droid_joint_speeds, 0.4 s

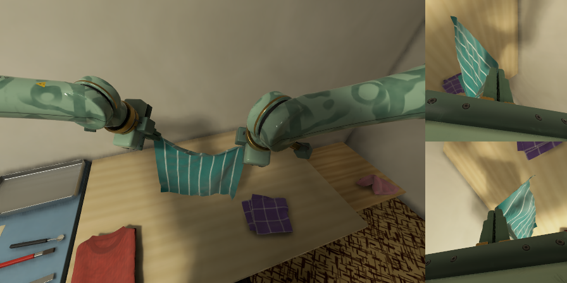R joints 111 31 -109 123 87 -88 43, 471 -93 1138, 57 4 -82, -81 15 -56, 2. L joints 120 45 -123 117 84 -54 -7, 518 161 1139, 53 -24 -81, 81 -15 57, 2. Torso joints 430. Base. Head 0 42. Camera 124 -1 1473, 74 0 -67, 0 -100 0

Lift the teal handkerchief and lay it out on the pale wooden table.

[-0.01, 0.00, 0.00, -0.02, 0.00, 0.01, -0.02, 1.00, -0.01, -0.01, 0.00, -0.03, 0.01, 0.01, -0.02, 1.00, 0.000, -0.067, 0.077, -0.434, 0.00, 0.00]
